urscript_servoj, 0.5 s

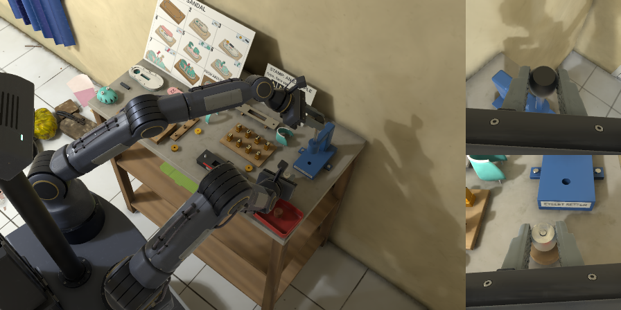R joints -8 48 -15 103 152 24 6, 641 -153 48, 78 26 -57, 31 -95 0, 27. L joints -36 69 -35 38 51 39 133, 744 -158 241, 58 -58 -57, -71 -71 0, 29. Torso joints 488. Base. Camera -33 -665 1354, 38 43 -82, 76 -65 0
servoj([-0.1399, 0.8336, -0.2604, 1.7916, 2.6558, 0.4257, 0.1118]) # right
rq_move(193) # right
servoj([-0.6318, 1.2066, -0.6187, 0.6595, 0.8963, 0.6764, 2.3218]) # left
rq_move(188) # left
set_torso([0.488])
set_base([0.000, 0.000, 0.0000])

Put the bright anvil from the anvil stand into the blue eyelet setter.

servoj([0.1449, 0.8104, 0.0623, 1.6094, 2.2523, 0.1942, 0.2655]) # right
rq_move(255) # right
rq_move(255) # left
set_base([0.000, 0.000, -0.0003])
